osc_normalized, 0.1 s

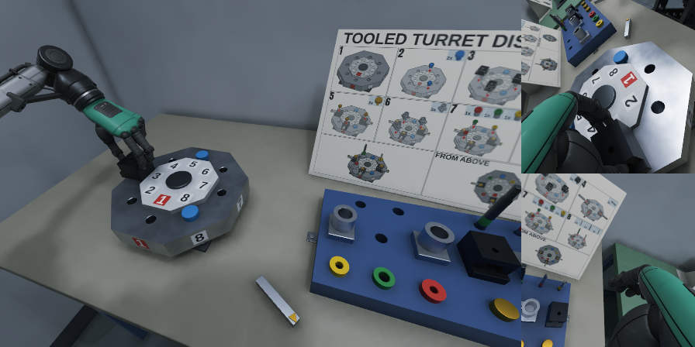R 373 -400 307, 0 1 -100, 90 -43 0, 96, tips 15 -12 123, 21 106 124, 4 106 125, -13 107 122, -28 104 102. L 460 448 84, 1 1 -100, 2 100 1, 46, tips 16 -16 124, 23 -77 125, 7 -76 125, -10 -43 56, -22 -42 51. Base. Head 17 32. Camera 155 27 382, 72 25 -65, 29 -96 -5

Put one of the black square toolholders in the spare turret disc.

[0.000, 0.000, 0.000, 0.000, 0.000, 0.000, -1.00, 0.000, 0.000, 0.000, 0.000, 0.000, 0.000, 0.000, 0.000, 0.000, 0.000, 0.000, 0.000, 0.000, 0.000, 0.000, 0.002, -0.003, -0.013, 0.000, 0.000, 0.000, 0.35, 0.000, 0.000, 0.000, 0.000, 0.000, 0.000, 0.000, 0.000, 0.000, 0.000, 0.000, 0.000, 0.000, 0.000, 0.000, 0.000, 0.000, 0.000, 0.000, 0.000]
